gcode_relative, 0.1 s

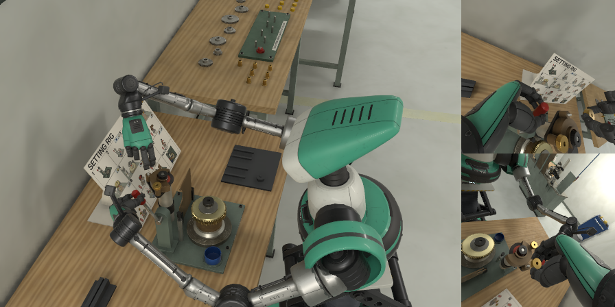R 584 -120 343, 0 1 -100, -35 94 1, 18, tips 15 30 124, 24 63 125, 6 64 125, -10 43 56, -22 42 51. L 610 -48 262, -40 -87 -29, -83 21 51, 16, tips 15 -31 124, 24 -62 125, 6 -62 124, -9 -41 58, -21 -40 52. Base. Camera 337 922 1321, 0 -74 -67, -100 -1 1

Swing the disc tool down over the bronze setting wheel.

T1 G91 G1 X0.5 Y0.9 Z-7.0 A0.0 B0.0 C0.0 S3.1
T2 G91 G1 X0.0 Y0.0 Z0.0 A0.0 B0.0 C0.0 S1.4
T2 M100 (ring) -0.9 -0.7 -0.6
